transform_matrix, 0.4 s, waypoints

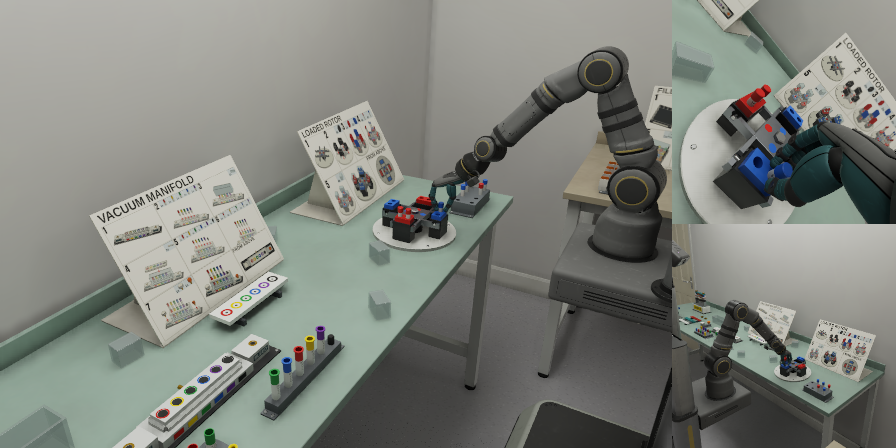R 513 -8 891, 5 -3 -100, 100 1 5, 10, tips 12 27 104, 20 50 105, 5 50 105. Base. Camera 2 1340 1523, 48 -76 -43, -85 -53 -1
matrix: -0.005 0.999 0.048 0.513 1.000 0.007 -0.029 -0.008 -0.029 0.048 -0.998 0.891; gripper: 0.010; thumb: 0.012 0.027 0.104; index: 0.020 0.050 0.105; middle: 0.005 0.050 0.105
base: 0.000 0.000 0.000

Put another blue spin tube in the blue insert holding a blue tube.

gripper: 0.021; thumb: 0.012 0.023 0.104; index: 0.020 0.056 0.105; middle: 0.005 0.056 0.105
